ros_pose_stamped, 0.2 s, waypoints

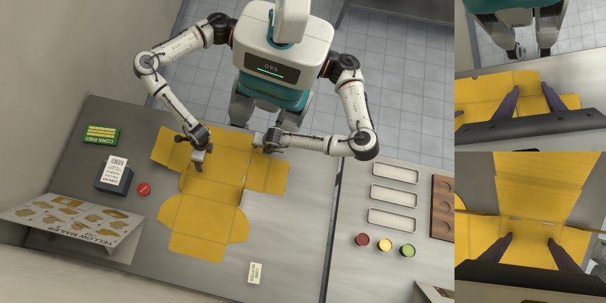R 437 -159 855, 0 0 -100, -99 -14 0, 96. L 300 65 864, -19 -13 -97, -14 99 -10, 61. Base. Camera 872 119 2272, -33 -13 -93, -37 93 0
right_pose: {position: {x: 0.4370, y: -0.1589, z: 0.8548}, orientation: {x: 0.756, y: -0.655, z: 0.001, w: 0.001}}
right_gripper: {position: 0.0964}
left_pose: {position: {x: 0.2997, y: 0.0654, z: 0.8637}, orientation: {x: 0.063, y: -0.991, z: 0.057, w: 0.099}}
left_gripper: {position: 0.0606}
base: {forward: 0.0000, left: 0.0000, turn_left: 0.000}

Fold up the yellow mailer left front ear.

right_pose: {position: {x: 0.4361, y: -0.1592, z: 0.8416}, orientation: {x: 0.755, y: -0.656, z: 0.001, w: 0.000}}
right_gripper: {position: 0.0962}
left_pose: {position: {x: 0.3034, y: 0.0561, z: 0.9037}, orientation: {x: 0.059, y: -0.988, z: 0.104, w: 0.096}}
left_gripper: {position: 0.0600}
base: {forward: -0.0001, left: 0.0002, turn_left: 0.001}
